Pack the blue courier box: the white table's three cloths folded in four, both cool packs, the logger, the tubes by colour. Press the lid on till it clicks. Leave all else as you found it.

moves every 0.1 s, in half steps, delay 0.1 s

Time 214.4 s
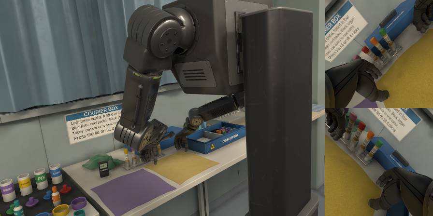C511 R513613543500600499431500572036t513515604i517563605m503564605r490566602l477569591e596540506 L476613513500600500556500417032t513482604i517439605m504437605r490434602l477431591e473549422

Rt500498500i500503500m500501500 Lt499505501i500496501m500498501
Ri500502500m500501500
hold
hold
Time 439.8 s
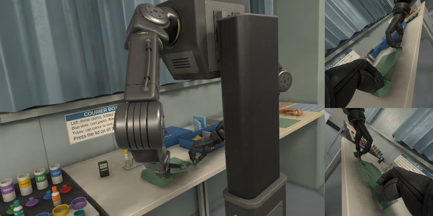C511 R525608490466594504407466510000t514539601i518550605m503552605r489546602l477547592e619533509 L492607462501594534496534406000t512464603i518453606m503457604r490460602l477458592e485531366

hold
R500506500 L500508500
R500514500 L500514500498500501500
R500522500499500498500 L500524500
R500526500499500496500 L500528500496498501500
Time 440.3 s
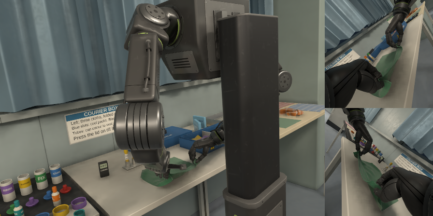C511 R525609490466594504407466510000t514539601i518550605m503552605r489546602l477547592e619534508 L492609462501594534496534406000t512464603i518453606m503457604r490460602l477458592e485532366

R500526500498500494500 L500528500496498499500
R500524500 L500524500
R500516500 L500516500
R500510500 L500510500498500501500
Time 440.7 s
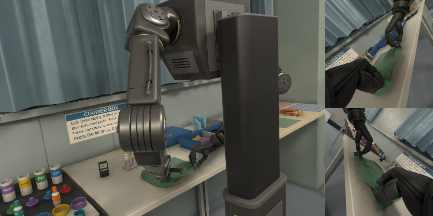C511 R525613490468595503406468510000t514539601i518550605m503552605r489546602l477547592e618535507 L492613462501595532497532405000t512464603i518453606m503457604r490460602l477458592e486533368

hold
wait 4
Rt501510496i499489497
Rt501509496i499490497 Lt501496498i499505498m500499500r500498500l500498500
R500500500502500499500t501508497i499491497m500495498 Lt501502500i499501499m500497501r500494500l498494500
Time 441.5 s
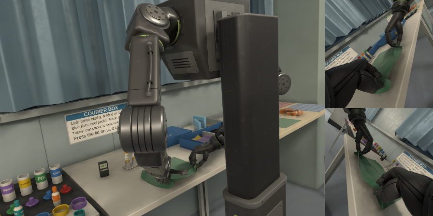C511 R525614490469595503406468510000t514538602i518550605m503551605r489546602l477547592e617535507 L492614462501595531497531405000t512464603i518453606m503456604r490460602l477458592e486534368

Rt500504499i499493498m500496499r500501500l500501500 L500498500t500507501i500498499m500494501r500493500l500493500
R500498500t499495501i500498499m500499499r500504500l500505500 Lr500493500l500494500
Rt499487503i500503500m500503500r500508500l499508500 Lt500508501i500495500m500494501r500492500l500494500
Rt499489502i500502500m500501500r500505500l500505500 L500498500t500504500i500497500m500497500r500495500l500495500
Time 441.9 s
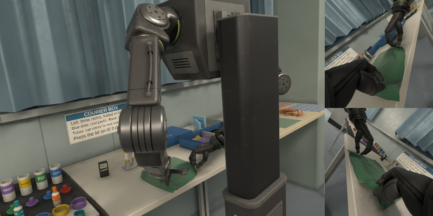C511 R525614490469595504406469510005t513533603i518550605m503551605r489550602l477552592e617535507 L492614462501595531497531405008t512471604i518450605m503450605r490451602l477450592e486534368

R498498501t500488501i500507500m500505500r500507500l500507500 Lt500505500i500495500m500495500r500494500l500494500
R499498502499500498500t500496500i500503500m500502500r500502500l500502500 L500496500t500502500i500498500m500498500r500497500
R499496502t500494500i500506500m500506500r500506500l500506500 L501494502498500501500t500504500i500495500m500495500r500495500l500495500
R499494502t500498500i500503500m500503500r500503500l500503500 L499492502i500497500m500497500r500497500l500497500
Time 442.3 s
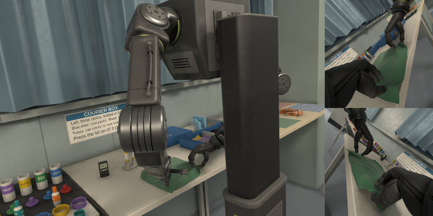C511 R525613490469595504405469510020t512523604i518556605m503556605r489556602l477558592e617535508 L492613462501595531497531405017t512476604i518446605m503446605r490445602l477443592e486533368

R497488503499502496500t500494500i500506500m500506500r500506500l500506500 L497488505496498499500t500505500i500495500m500495500r500495500l500495500
R495480506500504494500t500497500i500502500m500502500r500502500l500502500 L495482506496498499500t500503500i500498500m500498500r500498500l500498500
R494472508500506492500t500494500i500505500m500505500r500505500l500505500 L494474508494496500500t500506500i500495500m500495500r500495500l500495500
R493468511500506492500t500497500i500503500m500503500r500503500l500503500 L491468511492494500500t500503500i500498500m500498500r500498500l500498500
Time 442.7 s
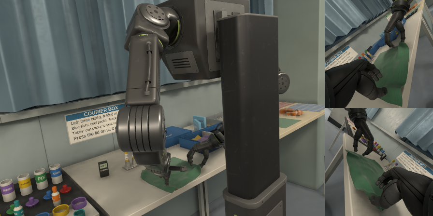C511 R524611491472596504405471512030t512518604i518561605m503561605r489561602l477563592e617534510 L492611462501596529498529404027t512481604i518441605m503441605r489440602l477439592e485533368

R490466514499508490500t500496500i500505500m500504500r500505500l500505500 L490466514489492499500t500505500i500495500m500495500r500495500l500495500
R488466516496512489500i500502500r500502500l500502500 L486464517487488500500t501502500i500497500m500497500r500498500l500497500
R485464526496518487500t500497500i500503500m500503500r500503500l500503500 L482464524487482500500t501504500i500495500m500495500r500495500l500495500
R481462535495524485500t500497500 L476462530485476498500i500498500m500498500r500498500l500498500
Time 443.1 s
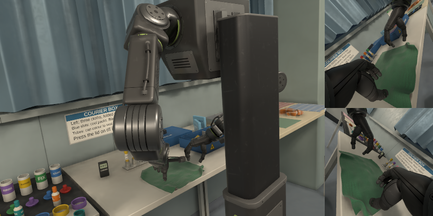C511 R523605493477597504404477518038t512514604i518565605m503565605r489565602l477567592e616533514 L490605465499597523503523403036t513485604i518436605m503436605r489436602l477434592e484533367

R476462543497530482500i500502500m500502500r500502500l500502500 L470462538483470499500t500504500i500497500m500497500r500496500l500497500
R475462547497534482500t501498500i500502500m500502500r500502500l500502500 L467462542482466497500
R477468542495532485500e476512516 L469468537485468498500i500498500m500498500l500498500
R481474535496526489500t500499500 L476474530487474498500t500501500
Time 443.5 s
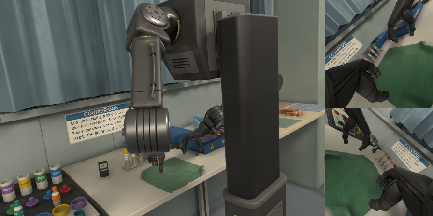C511 R519600500487599505407486534043t513512604i518567605m503567605r489568602l477570592e613535517 L485600470498599514520514403042t513488604i518433605m503433605r489432602l477431592e489536371

R490484522498516492500 L483482520491482499500
hold
L497496503
hold
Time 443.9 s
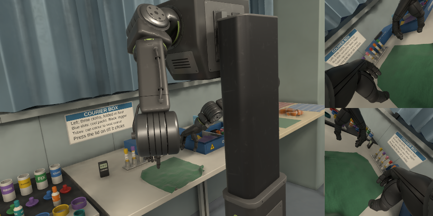C511 R518598503491599505409490541044t512511604i518568605m503568605r489568602l477570592e611535518 L483598473497600510527510404043t513489604i518433605m503432605r489432602l477430592e492539374

hold
R498500501499506498500 L498502501500496500500
R495502504498512499500 L497502503498490501500t500501500i500499500m500499500r500499500
R494506506497522497500 L494506506496480499500
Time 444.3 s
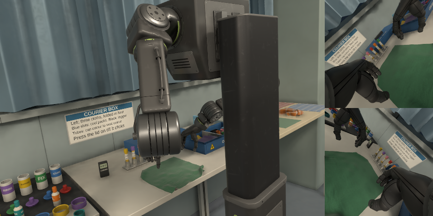C511 R518598503491600505410490543044t512511604i518568605m503568605r489568602l477570592e611536518 L483598473497600509529510405044t513489604i518433605m503432605r489432602l477430592e493539374

R492512509496530495500t500499500i500501500m500501500r500501500 L492512509495474497500l500499500e547512525
R491518511496534495500 L491518511495470497500e556516533
R489524512496536493500 L491524513495468497500e558516539
R491530511496534495500 L491532513493468498500e557516541
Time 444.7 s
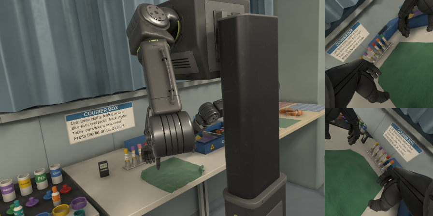C511 R517600505495600503418494557045t512510604i518568605m503569605r489569602l477570592e608540513 L482600475497600506543507410045t513489604i518432605m503432605r489431602l477429592e501541378

R491536511496532495500l500501500 L491536511493470498500e539516540
R493540511496528495500 L493540511495474497500e519516534
R494546508496524495500 L494544508495478497500e501516529
R495550506497520497500 L494550508497482497500e487516527
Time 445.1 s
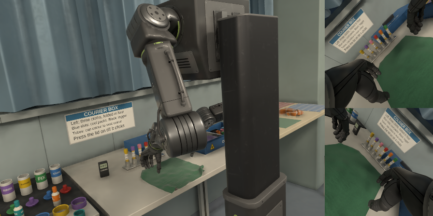C511 R516606507498600502428497570046t512510604i518568605m503569605r489569602l477571592e604543508 L480606476498600503556503417045t513489604i518432605m503432605r489431602l477429592e506544384

R495554506497516497500 L495554506497484497500e480516525
R497548503498512499500 L497548505498488499500e479514521
R499540502 L499540502498492499500e482510516
Le486506510
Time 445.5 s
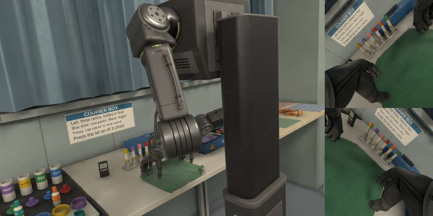C511 R515614507499600500434499575046t512510604i518568605m503569605r489569602l477571592e601546505 L480614477499600501562501422045t513489604i518432605m503432605r489431602l477429592e503546388

R500512500500502500500 L500514500
hold
hold
hold
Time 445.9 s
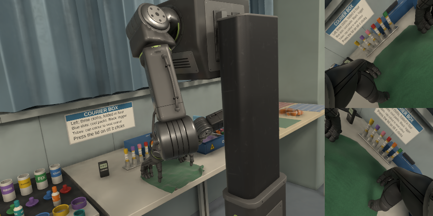C511 R515616507499600500434499576046t512510604i518568605m503569605r489569602l477571592e601546505 L480616477499600501562501422045t513489604i518432605m503432605r489431602l477429592e502546388

hold
R500502500
R500504500 L500502500
R500506500 L500504500
R499506498 L500506500
R499508498 L500508500
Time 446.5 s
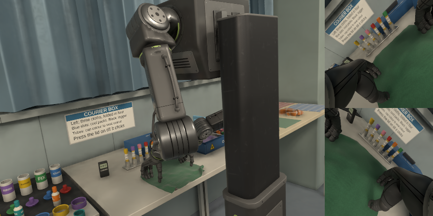C511 R515617507499600500434499576046t512510604i518568605m503569605r489569602l477571592e600546505 L480616477499600500562501422045t513489604i518432605m503432605r489431602l477429592e502546389

R499508498 L500508500
R502508499 L499508498
hold
L499506498t500501500m501499500
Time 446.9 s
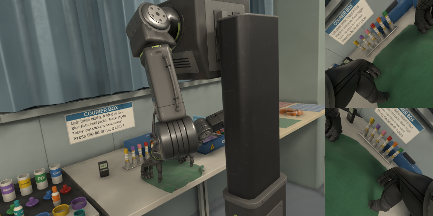C511 R515617507499600500434499576046t512510604i518569605m503569605r489569602l477571592e600546504 L480617477499600500563501422045t513490604i518432605m504431605r489431602l477429592e502546389

R500506500t501499501
Rm501500501 L500504500
Lt500501501
R502506499
Rt502499500
hold
Lt501501500
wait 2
Rm499501500 Lm499500500
L499506498
R500504500m499500501 Lt501502500
hold
R500506500m500500501 L499504498500500500500
Rt501499500
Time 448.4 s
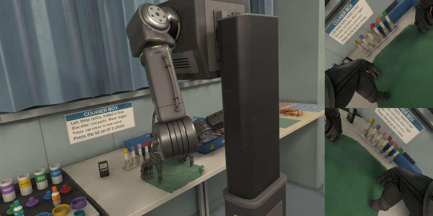C511 R515617507499600501434499575046t513510604i518568605m503568605r489569602l477571592e600546504 L480617477499600500562501422046t513490604i518432605m503432605r489431602l477429592e502546389

hold
Lm500500501
L499506498
hold
Rm500502500 Lt501501500
hold
Rt501499501 Lm501500500
Rm500501501
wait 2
R502506499 Lm500499501
R502504499499500498500
hold
R500506500
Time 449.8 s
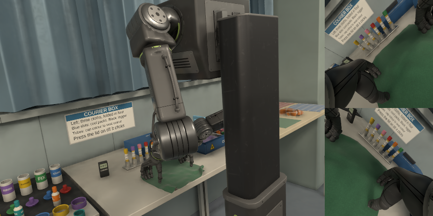C511 R515616507500600500434500575046t513510605i518568605m503569605r489569602l477571592e600546505 L480617477499600500562501422046t513490604i518432605m504432605r489431602l477429592e502546389

Rt501499499 Lt500501501m499499501
Rt500501499i500498500m500499500r500496500l500496500
Rt500507499i500495500m500497500r500494500l500493500
Rt500510499i500494500m500496500r500494500 Lt500501500
Rt500507500r500495500l500496500 L501506498m500499500
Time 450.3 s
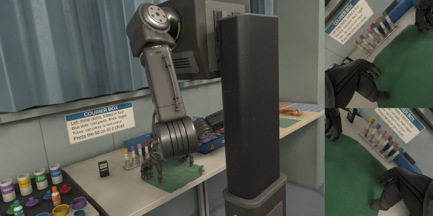C511 R515617507500600500434500575038t513515604i518564605m503567605r489564602l477565592e600546504 L480617477499600500562501422045t513490605i518432605m503432606r489431602l477429592e502546389

Rt500503500i500497500m500496500r500496500l500496500
R502504499m500496500r500496500l500495500
Ri500498500r500496500 Lm500499500
Rl500497500
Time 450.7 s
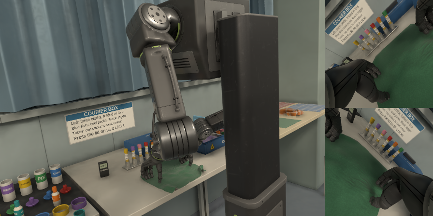C511 R515617507500600500434500576032t513518604i518562605m503563605r489559602l477560592e600546504 L480617477500600500562501422045t512490605i518432605m503431605r489431602l477429592e502546389

Rt500499500r500498500
Rm500499500r500498500l500498500
Rr500499500l500499500
R502506499500500500500r500502500l500503500
Rt500503500i500499500l500502500 Lt500498499i500502500m500501500r500504500l500504500
Rt500511498i500495499m500498500r501500500l499500500 L499506498t501489499i500506500m500503500r500506500l500506500
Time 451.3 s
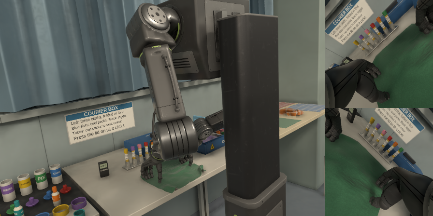C511 R515617507499600500434500576031t513517604i518561605m503562605r489558602l477560592e600546504 L480617477500600500562500422045t512489604i518432605m503431605r489432602l477430592e502546389

R502508499t501518496i499490498m500496499r500499500 Lt501481497i499510499m500506499
R500506500500500500500t501519495i499489498m500495499r500498500l500498500 Lt502479496i499511499m500507499r500504500l500504500
R500506500t501513496i500492498m500495499r500497500l500497500 L500506500t501483496i500510498m500508499r500505500l500505500
Rt501508498i500494499m500496500r500496500l500496500 L500506500t501489497i500509499m500507500r500506500l500507500
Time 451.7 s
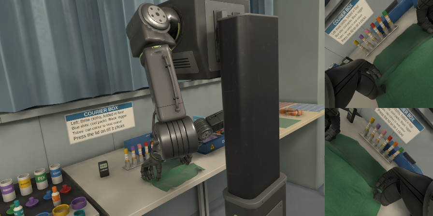C511 R515617507499600500434499576006t514536600i517552603m503556603r489556602l477558592e600546504 L480617477499600500562501422014t514468601i517444604m503438604r489439602l477437592e502546389

R502506499i500495499m500496500r500496500l500496500 Lt500493498i500507499m500507500r500506500l500507500
R502506499502500499500t500506498i500494499r500497500l500497500 Lt500497499r500506500l500505500
Rt500506498i500493499m500496500r500497500l500497500 L501506498500500500500t500496499i500504499m500504500r500505500l500505500
Rt500507498m500496500 Lt500498501i500503500m500503501r500504500l500504500
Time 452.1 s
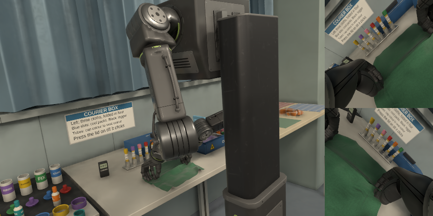C511 R515617508499600501434499576003t514536600i517551604m503554604r489552602l477553592e600546504 L480617477499600501562501422000t514462599i517451603m503446603r489446602l477445592e502546389

R501508498500500500500i500493498r500498500l500498500 Lt500496499i500504499m500503500r500503500l500503500
Rt500508497i500492498m500496499r500497500l500498500 L501506498502500499500t500495498i500504499m500503500r500503500l500503500
Rt500509497l500498500 Lt501494498i500505499m500503500r500503500l500503500
R502506499500500500500m500496499l500498500
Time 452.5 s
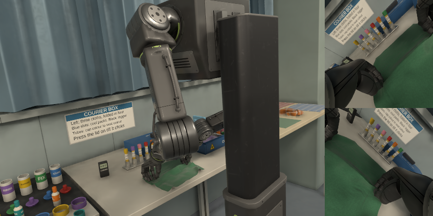C511 R515617507498600501435498576002t514537601i518550604m503552604r489549603l477551592e600546504 L480617477499600502562502422000t514460600i517453603m503450603r489451602l477449592e502546389

Ri499491497r500498500 L501508498500500500500i500506499m500502500r500502500l500502500
R502508499t500509496m500496499l500499500 Lt501494497m500503500r500502500l500502500
Rm501496499l500499500 L501508498t501493497i500507498r500502500l500502500
Ri500490497 L501506498r500502500l500502500
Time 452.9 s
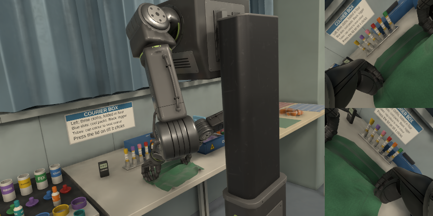C511 R515617507498600502435498576001t515538601i517551604m503551604r489547603l477549592e600546504 L480617477499600502563503422000t513460600i518454603m503453603r489453602l477452592e502546389

R502506501500500500500 L502506499498500501500t501493497i499507498m500502500r500502500
Rt500509496m500496499l500499500 Lt501492497l500501500
Rr500499499 L502508499l500501500
Rt500510496i500490497 Li500508498m500502500r500501500l500501500
R502508499m500496499r500499500 Lt502491496i500508497l500502500
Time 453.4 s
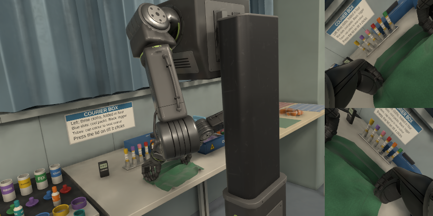C511 R515617507498600502435497576000t515537601i518550605m503550605r489547602l477548592e601546504 L480617477498600502563503422000t512459600i518455604m503455604r489456602l477454592e503546389

Lr500502500
Ri499489496m500495498r500499500l500499500 Li499508497m501502499
R500500500500500500500t500511495 L500500500500500500500t500508504i500498501m500499501r500502500l500503500
Rr500499500 Lt500505504i500501501m500502501r500505500l500505500
Lm500502501
Lt500499502i500503501m500503501
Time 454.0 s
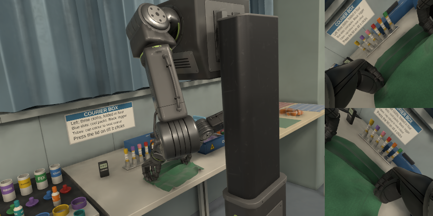C511 R515617507497600502435497576000t515537601i517550605m503550604r489546602l477547592e601546504 L480617477498600503563503422000t512463604i518455605m503455605r489460603l477459592e503546389

Lt500498501i500504500m500504501
Lm500501500r500497500l499499500
L499496498t501507500i500497500m500496500r500493500l500492500
L499484498t501505499i499500499m500498499r500496500l499493500
